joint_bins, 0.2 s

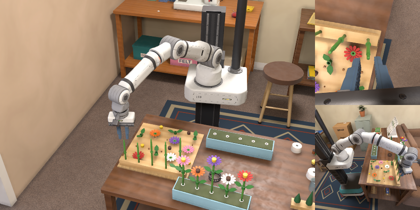R joints 28 55 50 0 75 -34, 693 -333 181, -1 1 -100, 11 -99 -1, 21. Torso joints 521. Base. Camera 1943 80 1279, -80 -16 -58, -18 98 -3

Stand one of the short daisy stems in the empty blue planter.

128 132 132 128 120 128 49 128 128 128 128
